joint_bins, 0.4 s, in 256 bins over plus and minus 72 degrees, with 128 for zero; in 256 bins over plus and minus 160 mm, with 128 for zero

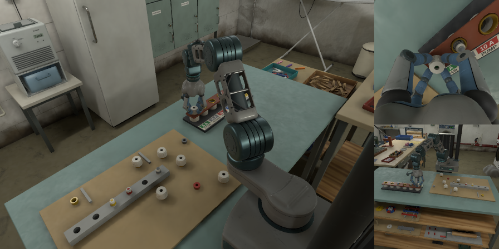R joints 7 20 37 84 0 59 149, 628 -217 79, 0 0 -100, -100 -8 0, 34, tips 0 -27 157, 28 0 158, 0 27 158, -26 0 157. Torso joints 578. Base. Camera -34 474 771, 56 -54 -64, -72 -69 -4

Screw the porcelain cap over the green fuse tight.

128 128 128 128 128 128 128 92 128 118 128 137 128 127 128 138 128 118 128 128 128 128 128 128
